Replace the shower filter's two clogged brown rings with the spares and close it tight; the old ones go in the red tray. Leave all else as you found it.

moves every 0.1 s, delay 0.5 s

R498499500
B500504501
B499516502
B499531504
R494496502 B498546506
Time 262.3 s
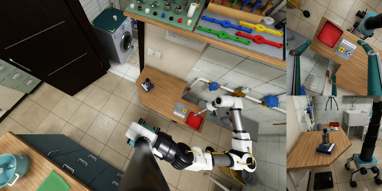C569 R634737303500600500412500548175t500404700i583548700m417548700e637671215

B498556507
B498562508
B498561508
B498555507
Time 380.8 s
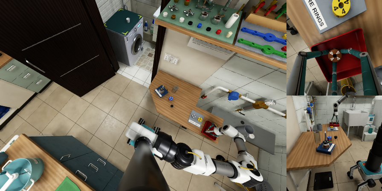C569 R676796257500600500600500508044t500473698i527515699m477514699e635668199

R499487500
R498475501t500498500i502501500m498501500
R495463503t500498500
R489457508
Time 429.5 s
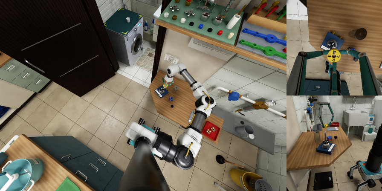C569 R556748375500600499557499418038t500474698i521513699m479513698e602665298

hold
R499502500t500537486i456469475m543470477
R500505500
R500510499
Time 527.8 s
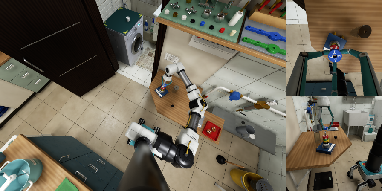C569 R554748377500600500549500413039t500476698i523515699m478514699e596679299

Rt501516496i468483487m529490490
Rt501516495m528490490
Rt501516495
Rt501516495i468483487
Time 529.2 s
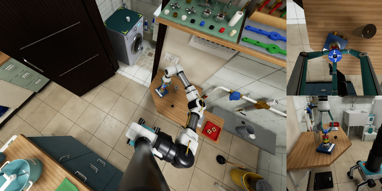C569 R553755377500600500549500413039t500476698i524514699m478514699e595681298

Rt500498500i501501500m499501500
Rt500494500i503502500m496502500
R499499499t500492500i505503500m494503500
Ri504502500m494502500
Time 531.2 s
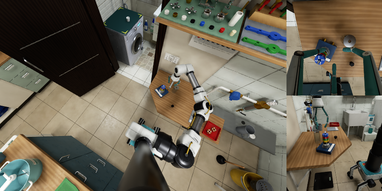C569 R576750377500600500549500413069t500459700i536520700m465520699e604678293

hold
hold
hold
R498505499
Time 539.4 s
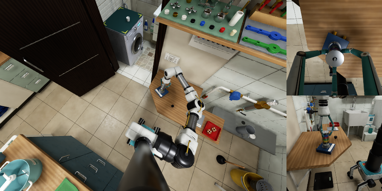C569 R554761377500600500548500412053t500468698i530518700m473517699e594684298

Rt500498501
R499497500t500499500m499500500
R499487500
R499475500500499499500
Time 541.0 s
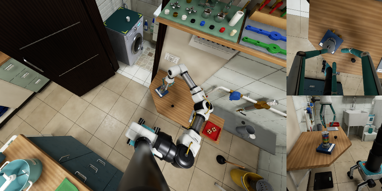C569 R559744369500600501568500427051t500469699i528516699m473516699e604677293

R518522467500476500500i501501500
R518523467500476500500
R518524468499475500500
R517525469499475500500
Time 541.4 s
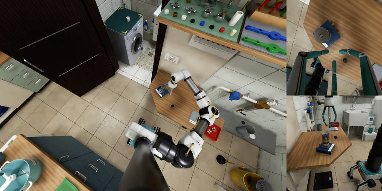C569 R565749358500600500585500448043t500471699i524514699m476514699e613679284

R517526470500475500500
R516528471500476500500
R516529471500476500500
R515530473500475500500
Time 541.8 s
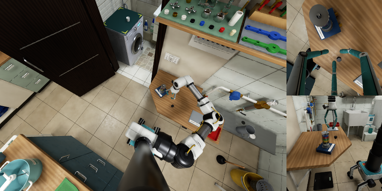C569 R571757348500600501596500472045t500471700i525515699m475514699e619682274

R514533475500475499500
R512534478500476499500
R509533483500478500500
R506531487500480500500
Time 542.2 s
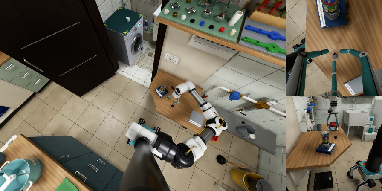C569 R577765339500600500600500499045t500471700i525515699m475514699e624684265

R503521492500486500500
R501512496
hold
hold
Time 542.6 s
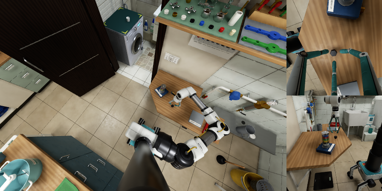C569 R582776331500600500597500525045t500471700i525515699m475514699e627686257

hold
hold
R499507500500502500500
R499515499500503500500
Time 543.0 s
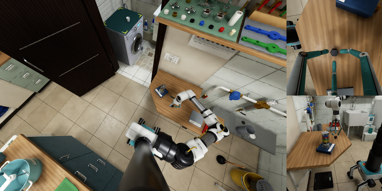C569 R583783329500600500592500539045t500471700i525515699m475514699e627688255

R499521499
R499521499t500503500i498499500m502499500
R499516500t500505500i496498500m504498500
R499511500t500505500
Rt500505500i496498500m504498500
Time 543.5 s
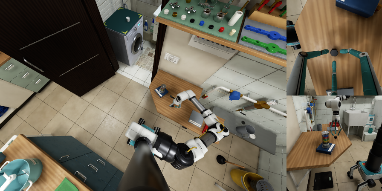C569 R583784329500600500592500539045t500471700i525515699m475514699e627688255

Rt500504500i496498500m504498500
Rt500501500i500499500m500500501
R499499499t500513496i485491495m515491495
Rt500501500i499499500m502499500
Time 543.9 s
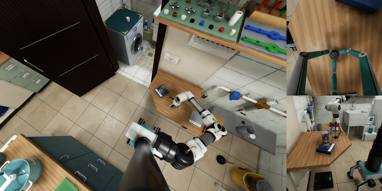C569 R583790329500600500593500537039t500475700i523513699m478513699e626691255

Rt500506498i492495498m508495497
Rt500515495i481489493m519489493
R499497500t500521492i474486489m525485489
R498489500500499500500t500518494i477487491m523486491
R497478502500496500500t500516495
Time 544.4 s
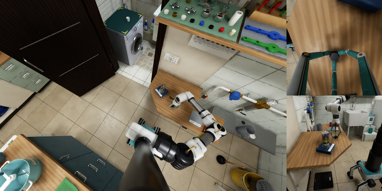C569 R583791329500600500593500537027t500481699i518510699m483510699e625692255

R494464507500489500500t500517495i476485490m525485490
R490454514500482500500
R485450522500478500500
R481450528499476499500t500517495i477487491m522487491
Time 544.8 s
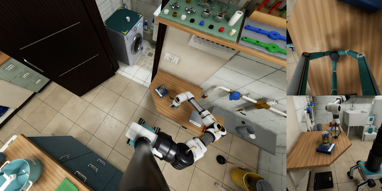C569 R583791329500600500593500537025t500482698i517510699m483510699e625692255

R479452531499475499500t500516495i479488492m521487492
R477454534499474500500t500515495m520488492
R476456536500474500500i480489492m519488492
R475458537500475500500t500514496
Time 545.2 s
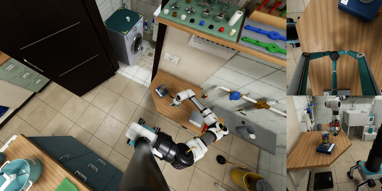C569 R582781331500600501588500548025t500482698i517510699m484510699e626688256

R474460538500475500500i479488492m520488492
R474461539500475500500t500515495m521488491
R473463541500475500500
R473464542501475500500m520488492
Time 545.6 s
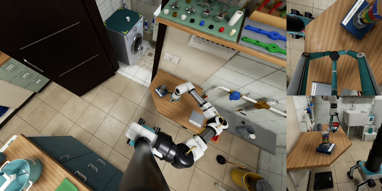C569 R576766341500600500572500570026t500482698i517510699m483510699e624682266

R471467543501475500500
R471471544501475500500t500516495i478487491m521487491
R471479544500475499500
R472488542500477499500
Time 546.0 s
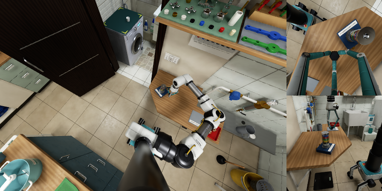C569 R568754353500600500550500587026t500482698i517510699m483510699e618676278

R478502532501481499500
R485513521501485500500
R493514510
hold
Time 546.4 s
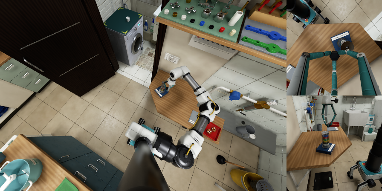C569 R560744367500600500524500597025t500482698i517510699m484510699e609671290

hold
hold
hold
hold
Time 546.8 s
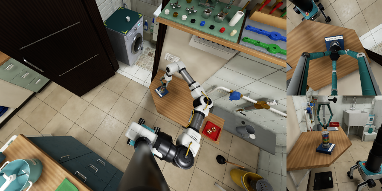C569 R554745376500600500504500600025t500482698i517510699m484510699e599669299

hold
hold
R498500499
hold
Rt500515495i478488491m520487492
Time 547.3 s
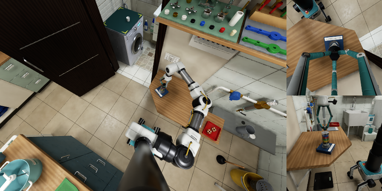C569 R554746377500600500501500600025t500482698i517510699m484510699e598670299

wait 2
R498500499t500516495i477488491m522487491
R499502499i476487490
R499503499m523487491
R499504499i477487490m522487491
R499505499i477487491
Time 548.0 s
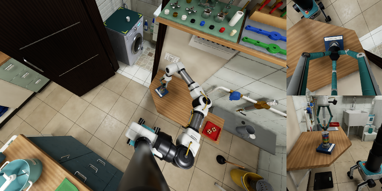C569 R554747377500600500502500600025t500482698i517510699m483510699e598670299

R498505499
R498505499
R498505499
R499504499
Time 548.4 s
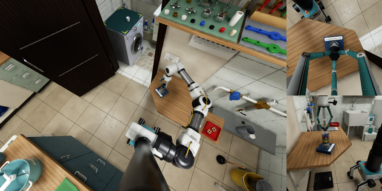C569 R554748377500600500501500600025t500482698i517510698m483510699e598670299

R498502499
R498499499
hold
hold
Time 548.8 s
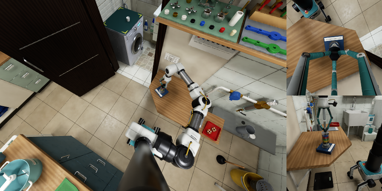C569 R554749377500600500502500600025t500482698i517510698m483510699e598671299

hold
hold
hold
R498499499500508500500
R498499500500519500500i478486491m523488492
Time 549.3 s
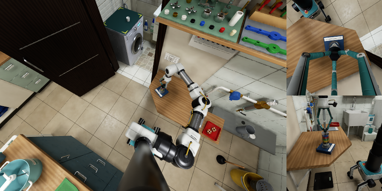C569 R554750377500600500502500600025t500482698i517510698m483510699e598671299

R498500500500539500500
R498500500500556500500
R498500500500569500500
R498500500500574500500t500515496i478488491m521487492
R498500500500576500500
R498500501500577500500
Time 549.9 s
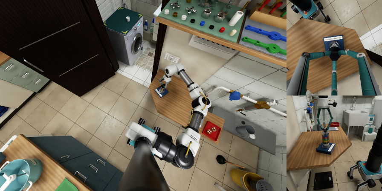C569 R554750377500600500508500600025t500482698i517510698m483510699e598672299

R499500501500577500500t500514496i479489492m519488493
R499500501500577500500t500512496i481490492m518489493
R499500500500577500500t500511497i482491493m517490494e498509499
R499500500500577500500i483491494m516490494
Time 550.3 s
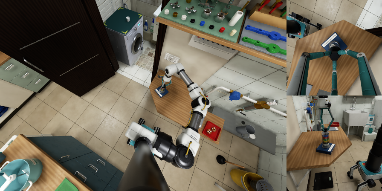C569 R554750377500600500567500574025t500482698i517509698m484511699e597673300

R500500500500577500500t500512496i481490493m518489493
R500500500500577500500
R500500500500577500500
R500500500500578499500t500514496i479489492m519488493
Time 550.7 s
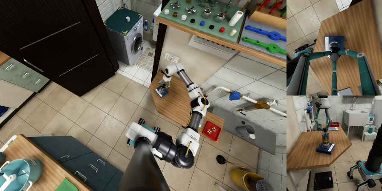C569 R554750377500600500600500501026t500482699i517510698m483510699e597674300

R500500499500578499500t500516495i476488491m522487491e498510498
R500500499500578499500t500517495i476487490m523486491
R500500499500577500500t500516495
R500499499500577500500i477488491m522487491
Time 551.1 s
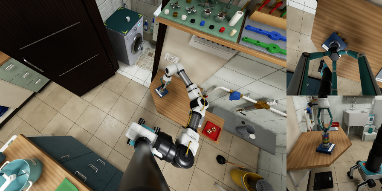C569 R554750377500600500568500427026t500482698i517510698m483510699e596676299

R500500499500577500500
R499500498500577499500
R499500498500577499500e496512498
R499499498500577499500
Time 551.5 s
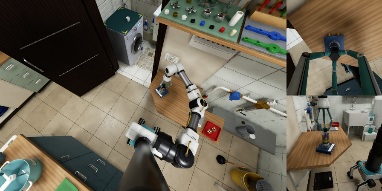C569 R554750377500600500491500400025t500482698i517510698m483510699e596679299

R499500498500577500500
R499499498500577500500
R498499498500577500500
R498500498500573500500
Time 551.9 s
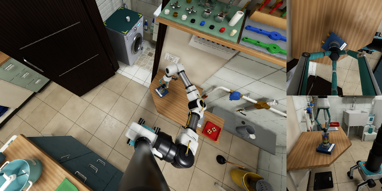C569 R554750377500600500420500439025t500482698i517510698m483510699e596682298

R498500498500554500500
Rt500514496i478488492m521487492
R498499499500513500500
hold
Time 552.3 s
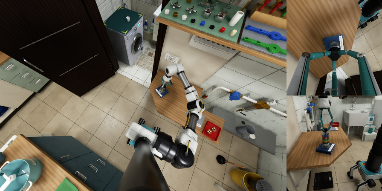C569 R554750377500600500402500518025t500482698i517510698m483510699e594685297

hold
Rt500513496i480489492m520488492
hold
Rt500507498i490494497m510494497
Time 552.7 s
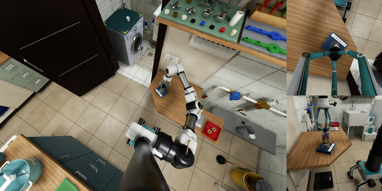C569 R554750377500600500432500574025t500482698i517510698m483510699e593688297

R498500499500499500500t500501500i500500501m500500501
Rt500499500i501500500m499500500
Rt500498500i501501500m499501500
R499500499500487500500t500498499i502501499m499501499
R499499500500467499500t500497500i502501500m499501500
R499498500500447499500t500494501i504502501m496502500
R498498500500435500500i504502501m496502500
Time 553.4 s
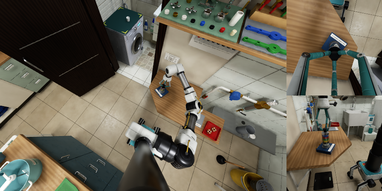C569 R554750377500600500435500576027t500481699i517510699m482511699e593688297

R499498500500430500500t500496501e502492502
R499499500500428500500i502501500
R499499500500428500500
R498499500500428500500
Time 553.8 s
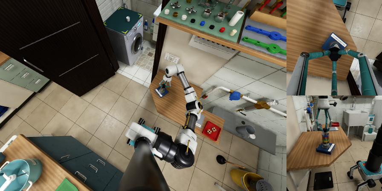C569 R554750377500600500427500568032t500478698i520512698m480512699e593688297

R498498499500428500500
R498499499500428500500
R499499499500427499500
R499498500500427499500
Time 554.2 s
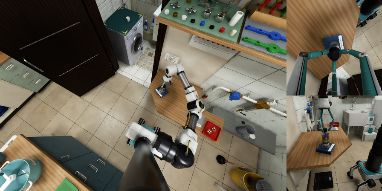C569 R554750377500600500400500503042t500473700i523514699m476514699e594685297

R499498500500428500500
R499499500500428500500
R499499500500428500500
R499499500500428500500
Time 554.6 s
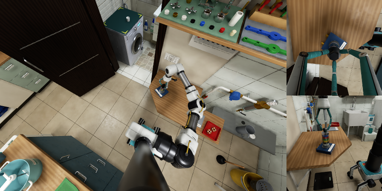C569 R554750377500600500427500432042t500473700i524514699m476514699e595682298

R498499500500428500500
R499498499500428500500e501496501
R499498499500428500500
R499499499500427500500
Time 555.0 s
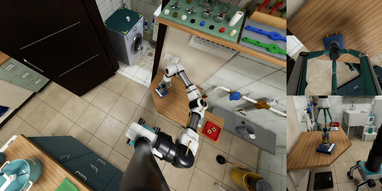C569 R554750377500600500496500400042t500473700i524514699m476514699e596679298

R499499500500427500500
R498499500500427500500
R498499500500428500500
R499499500500428500500
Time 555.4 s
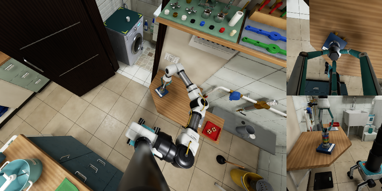C569 R554750377500600500568500426042t500473700i524514699m476514699e597676299

R499499500500428500500
R499498500500428500500
R498499499500428500500
R498498499500428500500
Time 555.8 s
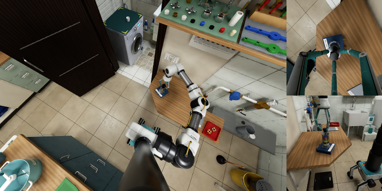C569 R554750377500600500600500496042t500473700i524514699m476514699e597675299

R498499499500439499500
R499499500500460499500
hold
R498499500500493500500
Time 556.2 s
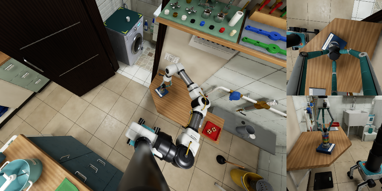C569 R554750377500600500574500568042t500473700i524514699m476514699e598673299

hold
hold
hold
R499499499500501500500t500503500i498499500m502499500
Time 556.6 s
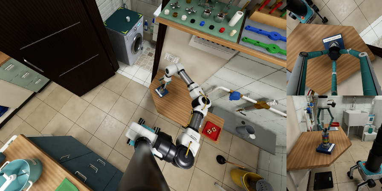C569 R554750377500600500515500599042t500473700i524514699m476514699e598671300

R499499499500503500500t500506500i496498500m504498500
R499499499500510500500
R499499499500520500500t500504500i496498500m504498500
R498499500500539500500i499499500m501499500e498506500
R498499500500556500500t500512496i487492496m513492496
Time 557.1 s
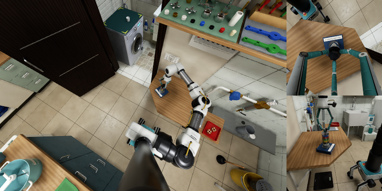C569 R554750377500600500509500600042t500473700i524514699m476514699e598671300

R498499500500568500500t500522492i474485490m525485490
R499499500500573500500i476487490
R499498500500575500500t500518493i479488491m521487491
R499498500500576500500t500516494i481489492m519488492
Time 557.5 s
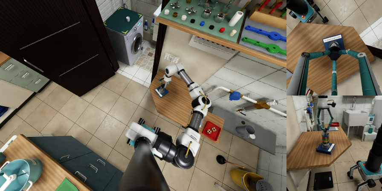C569 R554750377500600500521500598031t500479700i519512699m481511699e598671300

R499498500500577499500t500515495i482490493m518489493
R499498500500577499500t500519494i478488491m521486491
R499498500500577499500t500522493i474486489m525484489e497510499
R499498499501576500500t500522492
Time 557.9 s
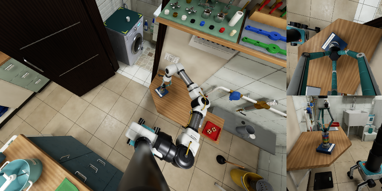C569 R554750377500600500579500561025t500481699i517510698m483510698e597673299

R499498499501576500500
R499498499501576500500t500521493i475485489
R499498499500577500500
R499498499500577500500t500522492i474485488m526484488
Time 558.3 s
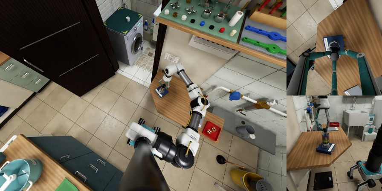C569 R554750377500600500598500483025t500481698i517510698m483510698e597674299

R499498499500577500500
R499498499500576500500
R499498499500576500500i472484487m527483487
R499498499500576500500t500523492i471484487m528482487
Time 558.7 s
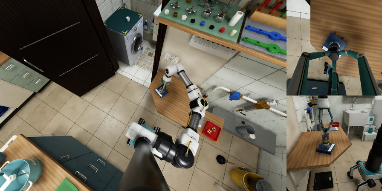C569 R554750377500600500554500416025t500481698i517510698m483510698e597677298

R498498499500577499500
R498498500500577500500t500524491m529482486
R498498500500576499500
R498498500500576500500t500523492m528482487e495512498
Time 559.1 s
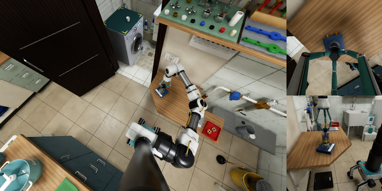C569 R554750377500600500475500403025t500481698i516510698m483510698e596679298

R498498500500576500500
R498498499500577500500i470483486m528481486
R498498500500577499500
R498498500500573499500
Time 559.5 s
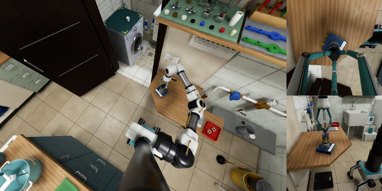C569 R554750377500600500412500453025t500482698i516510698m484510698e595682298

R499498500500553499500
R499498500501531500500t500525491m529481486
hold
hold
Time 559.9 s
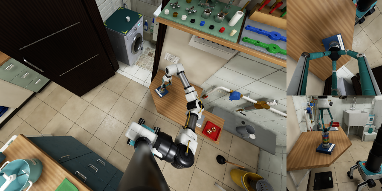C569 R554750377500600500406500533025t500482698i517509698m484510698e594685297

hold
hold
R499498500500499500500t500513496i484491494m515490494
Rt500501500i500500501m500500501
